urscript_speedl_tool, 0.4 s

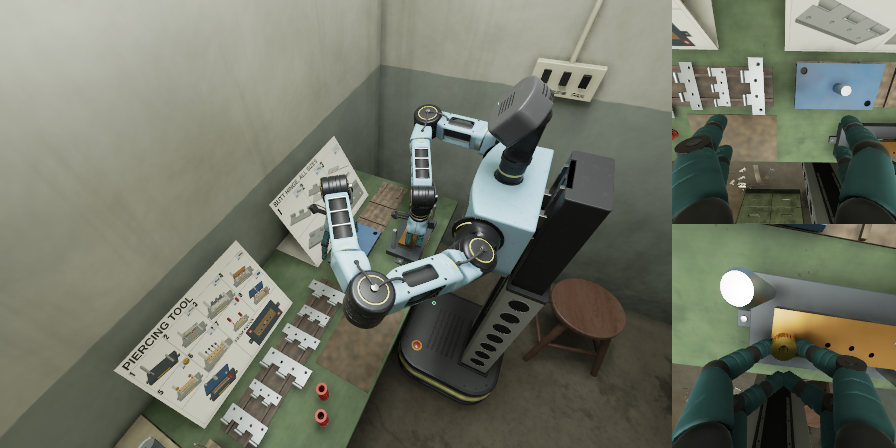R 209 933 713, 0 100 0, 36 0 93, 18, tips 19 -17 130, 19 17 131, -19 4 126, -19 -5 126. L -46 782 607, 0 100 0, 49 0 87, 112, tips 19 66 131, 19 -66 131, -19 -66 131, -19 66 131. Base. Camera 1002, -6 75 66, 100 8 0

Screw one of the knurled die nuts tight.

speedl(in_tool([0.005, -0.024, 0.000, -0.02, 0.00, 1.35]), a=5) # right
rq_move(245) # right
set_thumb([0.000, -0.067, 0.038]) # right
set_index([0.000, 0.095, 0.073]) # right
set_middle([0.000, 0.064, 0.053]) # right
set_ring([0.000, -0.063, 0.051]) # right
speedl(in_tool([0.000, 0.000, 0.000, 0.00, 0.00, 0.00]), a=5) # left
rq_move(0) # left
set_thumb([0.000, 0.000, 0.000]) # left
set_index([0.000, 0.000, 0.000]) # left
set_middle([0.000, 0.000, 0.000]) # left
set_ring([0.000, 0.000, 0.000]) # left
set_base([0.000, 0.000, 0.000])
